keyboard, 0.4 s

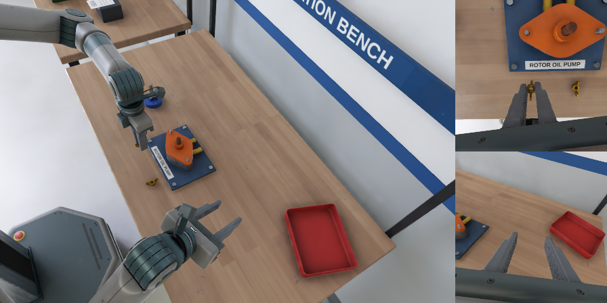R 51 722 317, 54 57 61, 75 0 -66, 55. L -212 843 603, 0 100 0, 62 0 -79, 16. Camera 910, 6 82 57, 100 -8 0

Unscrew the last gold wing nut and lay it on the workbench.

L> a9 f35 s5 q6 x16
